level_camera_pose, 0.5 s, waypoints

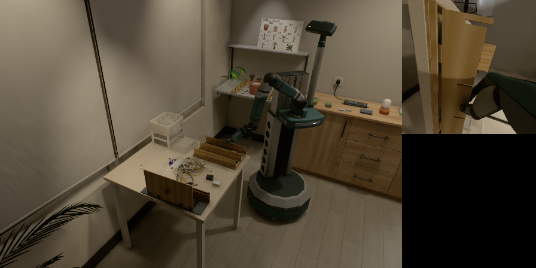R 176 1076 1721, -80 52 31, -41 -9 -91, 0, tips 17 38 124, 19 52 126, 7 45 63. Base. Camera 1151, 0 51 86, 100 0 0
R544769680420552531459491409000t500500500i500500500m500500500 B500500500

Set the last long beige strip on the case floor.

R544769681420552531459491409000t504512496i501486494
